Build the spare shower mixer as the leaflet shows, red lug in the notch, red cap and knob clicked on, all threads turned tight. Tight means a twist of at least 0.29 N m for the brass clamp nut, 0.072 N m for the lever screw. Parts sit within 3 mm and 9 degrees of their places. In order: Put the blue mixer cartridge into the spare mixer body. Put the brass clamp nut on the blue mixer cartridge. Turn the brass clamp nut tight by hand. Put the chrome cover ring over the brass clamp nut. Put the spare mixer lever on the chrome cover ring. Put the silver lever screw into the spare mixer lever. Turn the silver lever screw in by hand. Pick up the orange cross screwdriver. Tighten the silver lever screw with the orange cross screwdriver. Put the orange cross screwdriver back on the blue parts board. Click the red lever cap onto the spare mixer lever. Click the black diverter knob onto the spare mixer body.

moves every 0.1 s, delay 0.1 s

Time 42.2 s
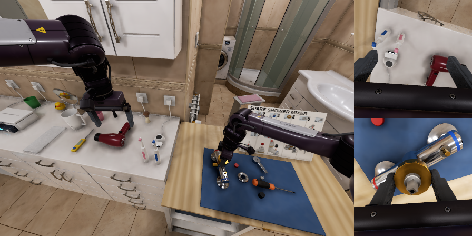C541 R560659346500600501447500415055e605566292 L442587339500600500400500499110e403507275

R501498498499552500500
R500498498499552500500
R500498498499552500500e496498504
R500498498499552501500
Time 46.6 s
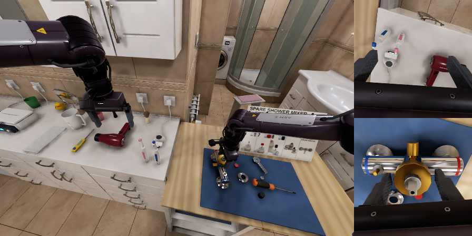C541 R560660346500600500484500599068e600550296 L442587339500600500400500499110e402507275

hold
R500499499500500500460
R500499499500500500460
R500499499500501500460
hold
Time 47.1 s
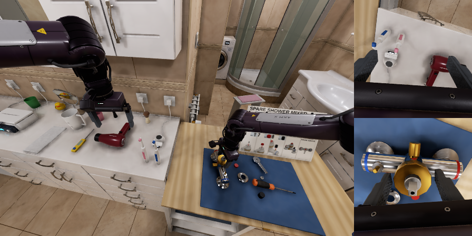C541 R560660346500600500481500598064e599550296 L442587339500600500400500499110e402507275

R500499499500500500460
R500499499501500500490
R500499499501505500490
R500499499500524500490
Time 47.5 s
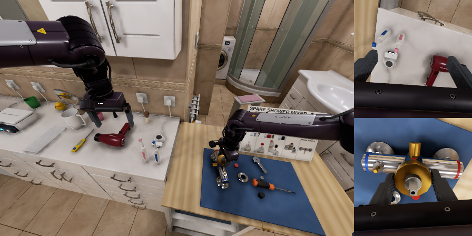C541 R560660346500600500484500599056e600550296 L442587339500600500400500499110e402507275

R500499499500543500500
R500499499500552500500
R500499499500553500500
R500499499500553500500
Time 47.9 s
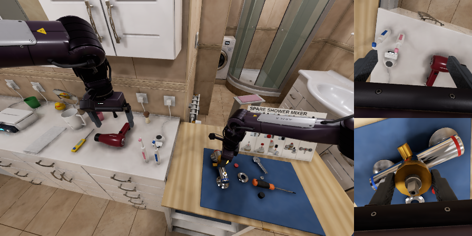C541 R560660346500600500545500589056e601554295 L442587339500600500400500499110e402507275

R500499499500552500500
R500499499500552500500
R500499499500553500500
R500499499500553500500e498507502
